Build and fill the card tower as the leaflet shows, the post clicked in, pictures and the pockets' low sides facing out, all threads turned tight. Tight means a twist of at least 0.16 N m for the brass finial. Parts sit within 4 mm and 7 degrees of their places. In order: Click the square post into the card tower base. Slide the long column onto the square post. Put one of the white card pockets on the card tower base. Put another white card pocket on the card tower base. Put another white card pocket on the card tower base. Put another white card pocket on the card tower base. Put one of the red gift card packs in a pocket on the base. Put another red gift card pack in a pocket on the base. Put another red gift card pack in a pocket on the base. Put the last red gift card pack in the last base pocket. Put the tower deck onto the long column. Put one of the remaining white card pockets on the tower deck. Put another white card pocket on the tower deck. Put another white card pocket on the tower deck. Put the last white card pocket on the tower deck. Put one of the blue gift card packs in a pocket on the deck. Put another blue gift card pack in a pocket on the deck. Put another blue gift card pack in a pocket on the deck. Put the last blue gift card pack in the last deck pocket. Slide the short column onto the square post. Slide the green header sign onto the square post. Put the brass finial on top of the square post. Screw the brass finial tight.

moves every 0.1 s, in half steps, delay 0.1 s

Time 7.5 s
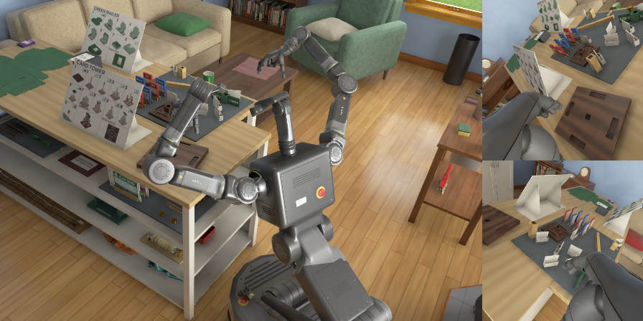C536 R555724723491595470404500529096t515488623i523606624m506606625r490540566l479539560e633720690 L468726612500600500558500418096t515512623i521394624m504394625r487393622l472396602e448731546

R506452492e492486512 L506456492e506456492
R505446494502500501500e485474509 L505448494502500501500e506450496
R502442496e479466503 L502444496e507448503
R501442498e474462499 L501442498e508448506
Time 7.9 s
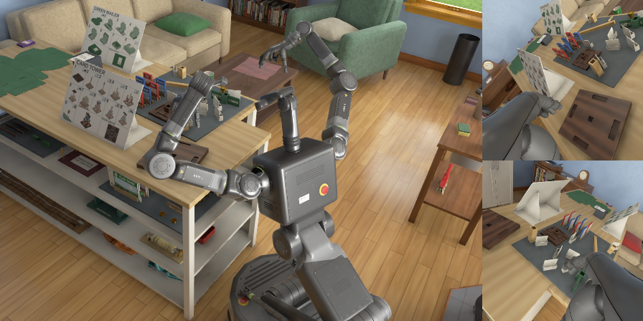C536 R556716722490595471404499529096t515488623i523606624m506606625r490540566l479539560e632717692 L469719611500600501558501418096t515512623i521394624m504394625r487393622l472396602e450724544

R501448498e478460496 L500448500e507450503
R501456498e484460492 L501456498e507454499
R501458498e486458492 L501458498e507456499
R500458500e484458491 L501456498e506456501
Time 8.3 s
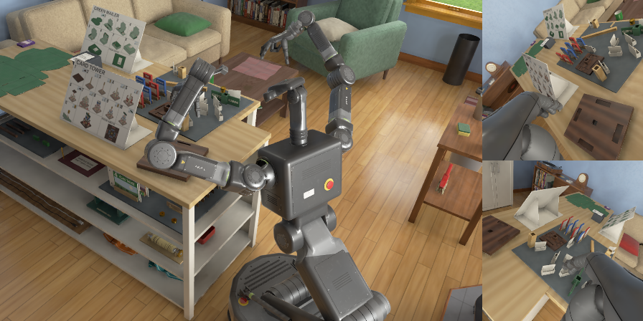C536 R556704722490595472404499529096t515488623i523606624m506606625r490540566l479539560e628709691 L469706610500600501558501418096t515512623i521394624m504394625r487393622l472396602e451714545

R500456500e483456490 L500456500e506454501
R500454500e481454489 L500454500e507454499
R500458500e481456489 L500458500e507456499
R500460500e483458490 L500460500e507458499
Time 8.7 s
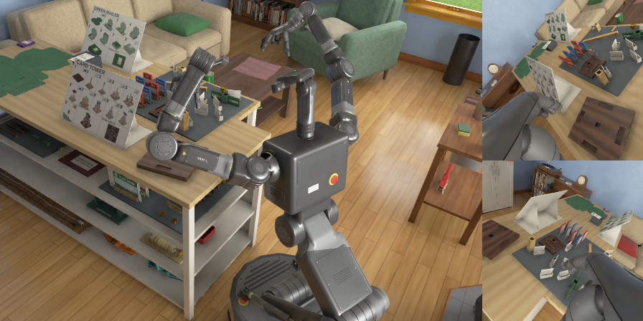C536 R556695722490595471404499529096t515488623i523606624m506606625r490540566l479539560e624701689 L469697611500600501558501418096t515512623i521394624m504394625r487393622l472396602e452705545

R500462500e481458489 L500460500e506458501
R500462500e481458489 L499462502e506460501
R497468501498500499500e478462490 L499466502498500499500e505462503
R497468501e480462491 L499466502e505462498
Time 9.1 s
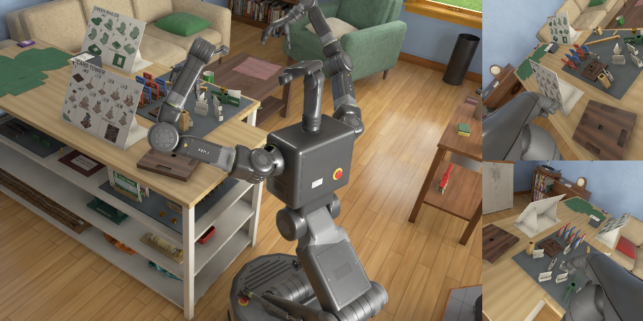C536 R556687722490595471404499529096t515488623i523606624m506606625r490540566l479539560e621692687 L469689611500600501558501418096t515512623i521394624m504394625r487393622l472396602e454697544

R499472502e484466492 L499470502e505462494
R501484503e485482495 L499484502e503476495
R499498502e484498501 L499496502
hold
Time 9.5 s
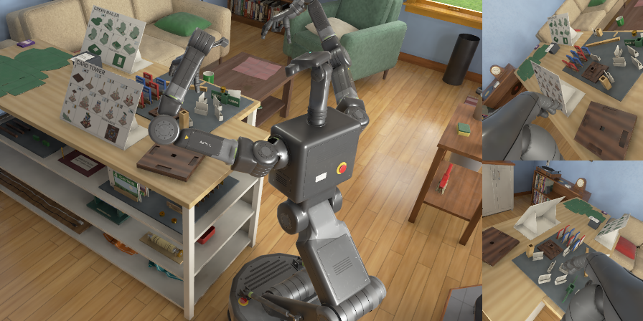C536 R555681723490595471404499529096t515488623i523606624m506606625r490540566l479539560e617686686 L468683612500600500558500418096t515512623i521394624m504394625r487393622l472396602e454690544

L500500500500500500500
R502496496500500500500
hold
hold
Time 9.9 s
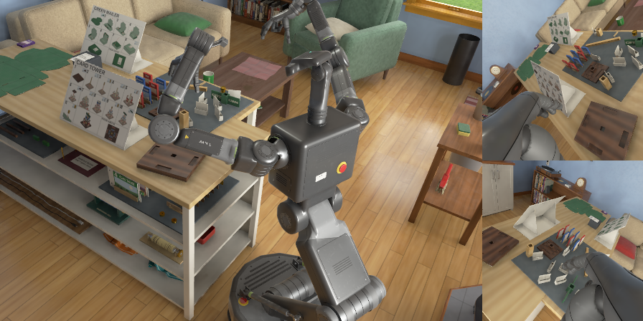C536 R555682723491595470404500529096t515488623i523606624m506606625r490540566l479539560e616687686 L468683612500600500558500418096t515512623i521394624m504394625r487393622l472396602e454691544

B500499501
R503500499 B500496503
B500492506
B500488510
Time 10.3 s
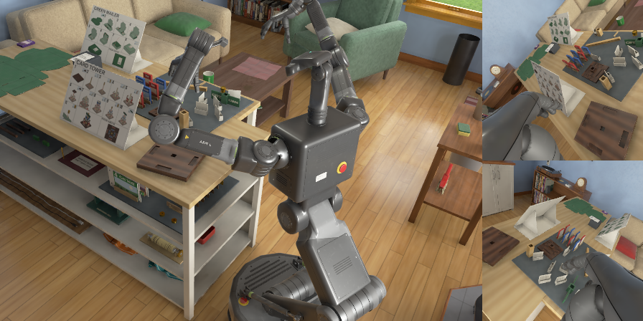C536 R554681723491595470404500529096t515488623i523606624m506606625r490540566l479539560e616687686 L468683612500600500558500419096t515512623i521394624m504394625r487393622l472396602e455691544

B501484513
B501480516
L503500499 B501476519
B501472522
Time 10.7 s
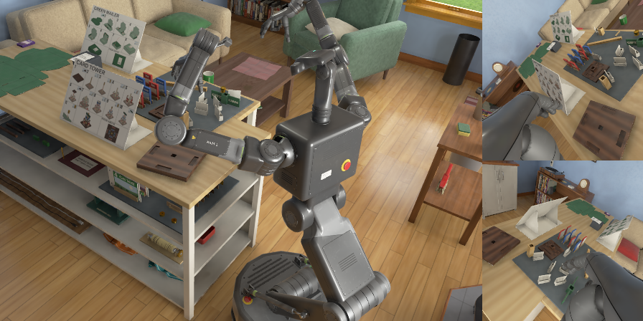C536 R554681726492595470403500525096t515488623i523606624m506606625r490540566l479539560e617687691 L472683611500600500561500421096t515512623i521394624m504394625r487393622l472396602e461691543

B502469525
B502465528
B503461532
B503458534
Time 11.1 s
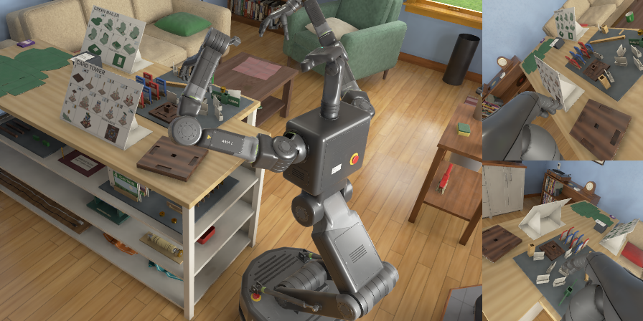C536 R553682732494595469402500518096t515488623i523606624m506606625r490540566l479539560e618687701 L479683612500600500566500425096t515512623i521394624m504394625r487393622l472396602e473691542

B503455536
B503451539
B503448542
B503445544
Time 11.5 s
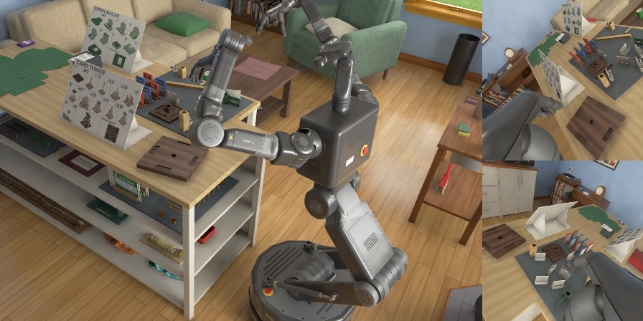C536 R550681739497595469400500508096t515488623i523606624m506606625r490540566l479539560e618687716 L489683612500600500574500432096t515512623i521394624m504394625r487393622l472396602e490691543

B504442546
B505440548
B505438551
B505436552
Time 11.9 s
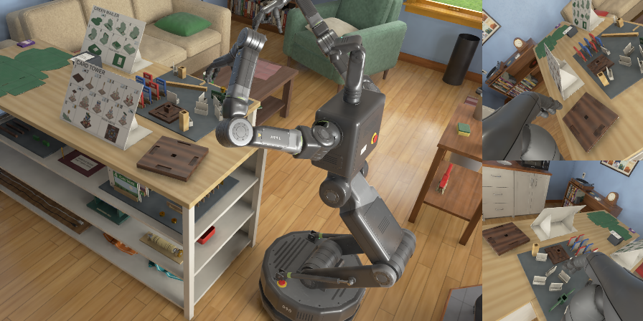C536 R547681749501595469400500495096t515488623i523606624m506606625r490540566l479539560e617687735 L503683615500600500582500443096t515512623i521394624m504394625r487393622l472396602e513691546

B505433554
B505432555
B506430557
B506429557
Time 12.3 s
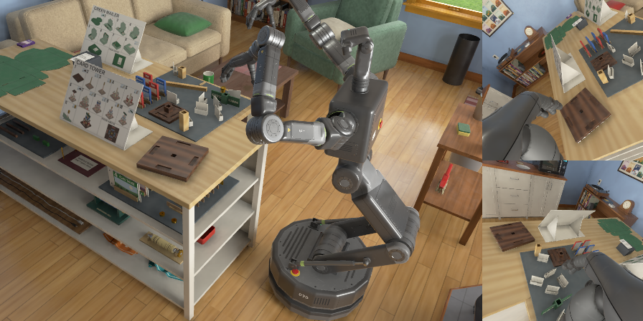C536 R540681759506595470402500479096t515488623i523606624m506606625r490540566l479539560e611687756 L517683619500600500590500456096t515512623i521394624m504394625r487393622l472396602e538691553

B506427559
B506426560
B506426560
B506425561
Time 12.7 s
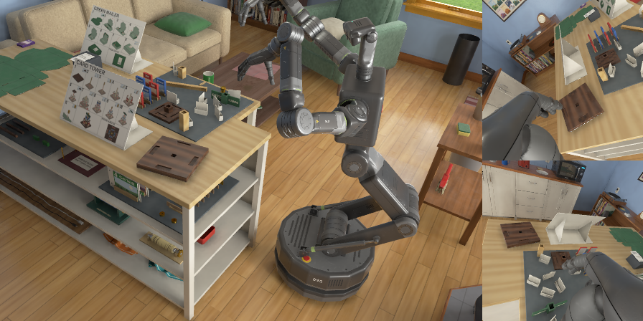C536 R531681769511595471407500463096t515488623i523606624m506606625r490540566l479539560e602687778 L532683628500600500596500472096t515512623i521394624m504394625r487393622l472396602e564691566

B507425561
B507423562
B506424561
B506424561
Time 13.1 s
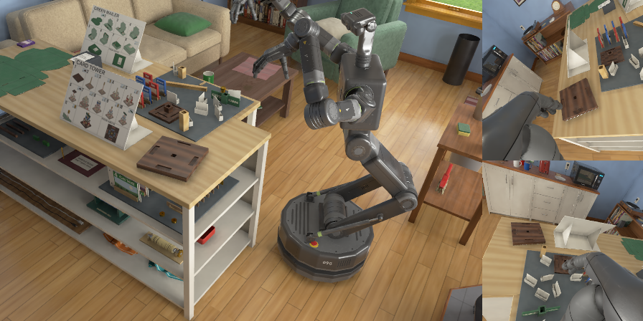C536 R520681778516595473415500447096t515488623i523606624m506606625r490540566l479539560e588687799 L546683639500600500599500489096t515512623i521394624m504394625r487393622l472396602e588691583

B506426560
B506426560
B506426560
B506427559
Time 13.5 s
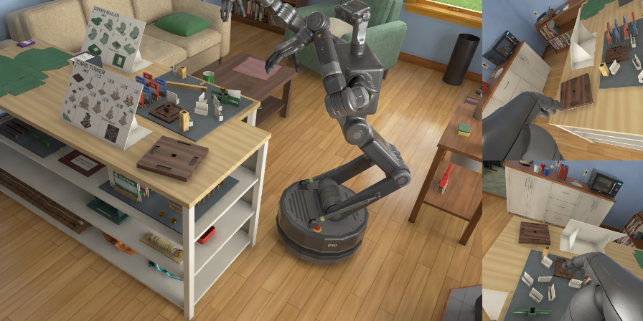C536 R508681784521595477426500433096t515488623i523606624m506606625r490540566l479539560e571687817 L558683652500600500600500507096t515512623i521394624m504394625r487393622l472396602e609691605

B506429557
B506431556
B506433554
B505434553
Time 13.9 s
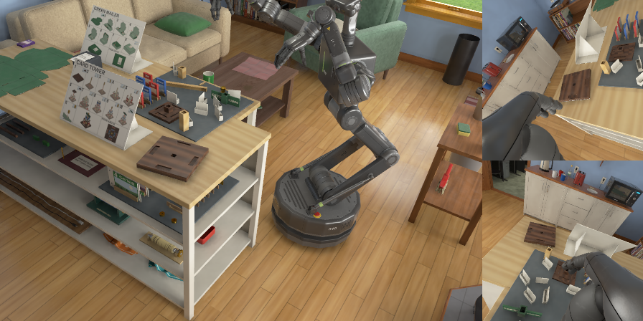C536 R495681788524595480438500422096t515488623i523606624m506606625r490540566l479539560e552687831 L567683666500600500597500523096t515512623i521394624m504394625r487393622l472396602e625691628

B505435552
B504438550
B504441548
B504444545
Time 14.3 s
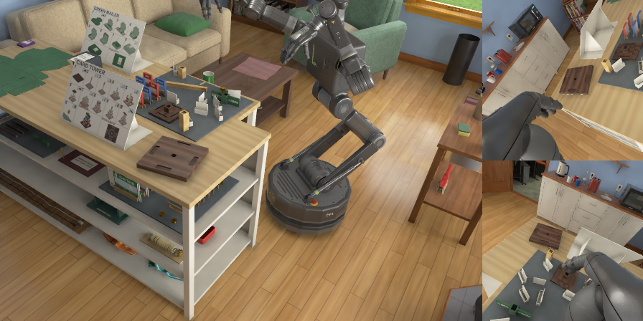C536 R483681790527595484450500413096t515488623i523606624m506606625r490540566l479539560e533687841 L572683681500600500593500538096t515512623i521394624m504394625r487393622l472396602e635691652

B504447543
B504449541
B503452539
B503455536
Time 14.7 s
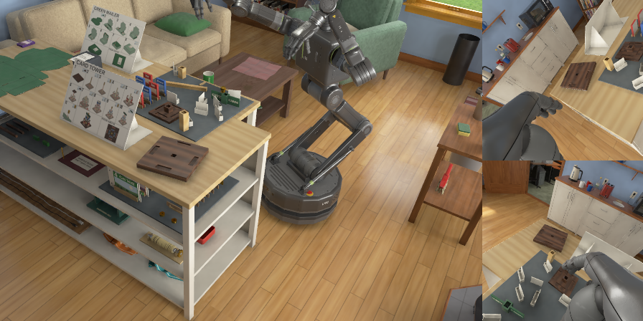C536 R473681790529595488462500408096t515488623i523606624m506606625r490540566l479539560e517687847 L575683693500600500587500549096t515512623i521394624m504394625r487393622l472396602e642691672

B502458534
B502463530
B502466528
B502469525
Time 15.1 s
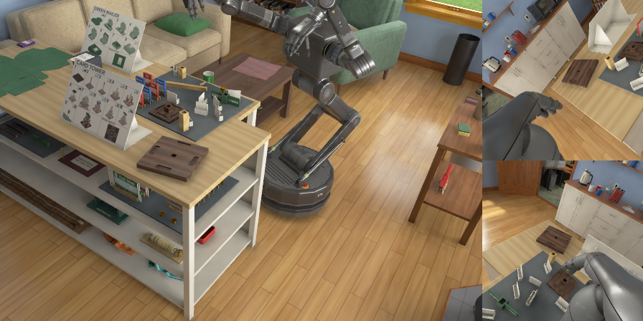C536 R465681790530595491471500404096t515488623i523606624m506606625r490540566l479539560e503687850 L577683703500600500582500558096t515512623i521394624m504394625r487393622l472396602e645691689

B501473522
B501477518
B501481515
B501485512
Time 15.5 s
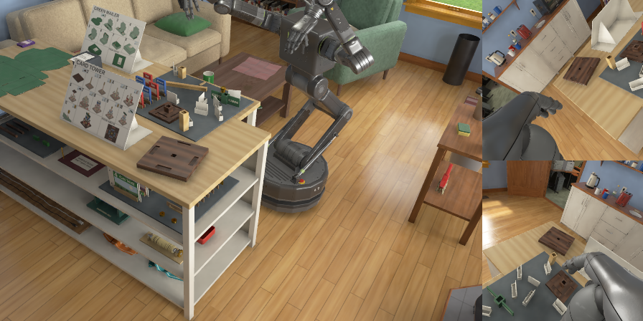C536 R460681789530595493477500403096t515488623i523606624m506606625r490540566l479539560e494687852 L577683709500600500578500563096t515512623i521394624m504394625r487393622l472396602e646691700

B500489509
B500493506
hold
hold
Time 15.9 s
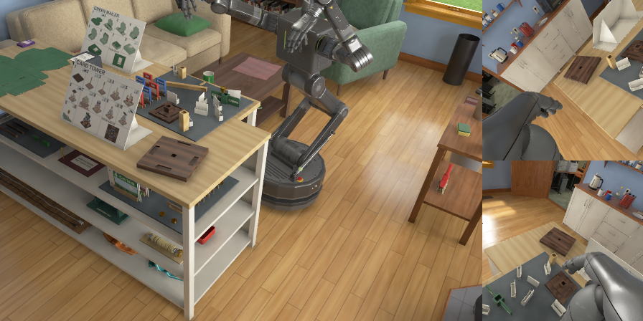C536 R458681788531595494480500402096t515488623i523606624m506606625r490540566l479539560e490687852 L577683712500600500576500565096t515512623i521394624m504394625r487393622l472396602e646691704

hold
R499518502t500505501i500492501m500495500 L516512499500496500500e523502502
R497538507t500510501i500486501m500489500 L532524497500490500500
R491566511t500511501i500486501m500488500 L555540495500484500500
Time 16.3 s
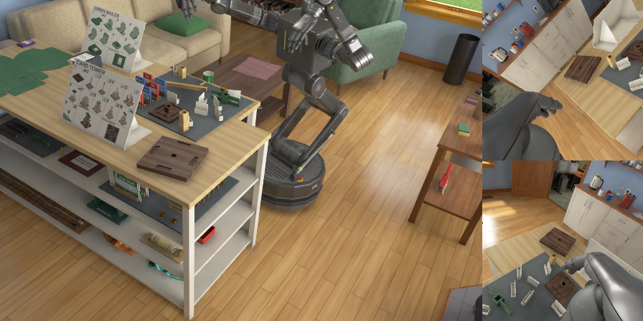C536 R458682788530595494480500402096t515489623i523603625m506605625r490540566l479539560e489688852 L578684711500600500575500566096t515512623i521394624m504394625r487393622l472396602e647691705

R489584515t500513500i501489500m500488500 L570552491500478500500
R484604515t500512500i500489500m500488500 L583560487500474500500
R484612515t500512500i500490500m500488500 L587564487500472500500
R484618517t500513500i500489500m500488500 L591566489500472500500
